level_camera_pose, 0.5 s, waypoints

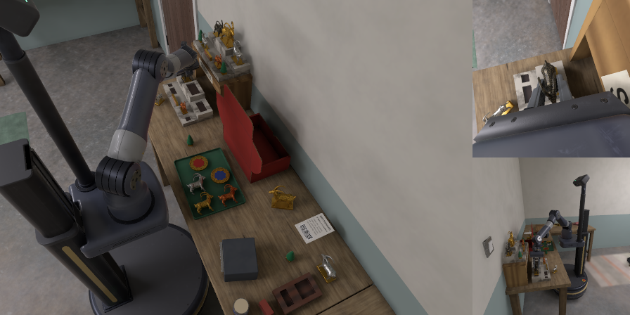R -224 1044 1315, -16 82 54, 89 -12 44, 25. Base. Camera 1147, 1 79 61, 100 -2 0
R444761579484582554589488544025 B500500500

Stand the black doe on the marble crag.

R444762579483583554589490544001
